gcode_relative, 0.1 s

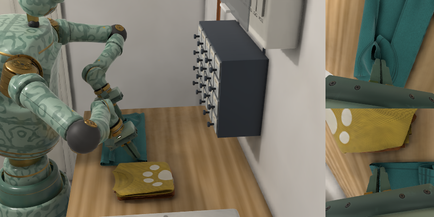R 443 -184 779, 50 -1 -87, -87 0 -50, 5. L 386 79 790, 46 -14 -87, -88 0 -47, 2. Base. Camera 456 -1480 1631, 6 89 -46, 100 -7 -1

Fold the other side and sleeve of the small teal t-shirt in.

T1 G91 G1 X0.0 Y0.0 Z0.0 A0.0 B0.0 C0.0 S6.1
T2 G91 G1 X0.1 Y0.4 Z-0.3 A0.0 B0.0 C0.0 S0.4
